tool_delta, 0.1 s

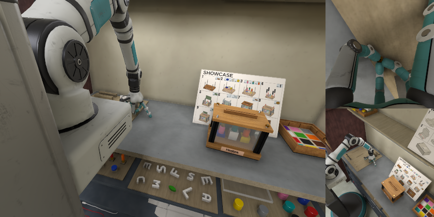R -148 479 838, -1 100 -1, 1 1 100, 8, tips 0 -12 131, 108 -35 134, 7 10 131, -7 10 131, -99 -32 140. Base. Camera 486, 3 46 89, 100 -6 0

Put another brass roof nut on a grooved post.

R497498487500499497492t500514489i493502505m492489489r508489490l506502504 B500500500
